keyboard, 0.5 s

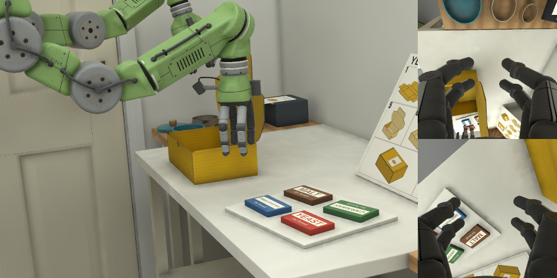R 40 352 1435, 0 100 0, 22 0 98, 76, tips 19 -46 146, 18 46 147, -18 46 147, -18 -46 147. L -40 247 1953, 26 96 -9, 92 -22 33, 39, tips 19 28 146, 18 -27 146, -18 -27 146, -18 28 146. Base. Camera 467, -2 23 97, 100 7 0

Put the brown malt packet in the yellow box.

R> d1 f1 s3 L> d1 r1 s4 B 0 -68 0.0
